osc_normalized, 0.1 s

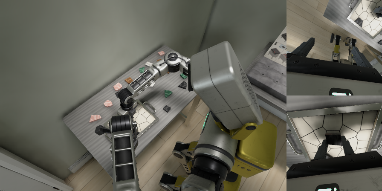R 479 -7 854, 0 0 -100, -19 -98 1, 41. L 340 218 1081, 0 0 -100, 0 -100 0, 110. Base. Camera 179 394 1766, 26 -51 -82, -89 -46 0

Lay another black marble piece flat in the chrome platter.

[0.001, 0.001, -0.007, 0.000, 0.000, 0.000, 0.44, 0.000, 0.000, 0.000, 0.000, 0.000, 0.000, -1.00, 0.000, 0.000, 0.000]
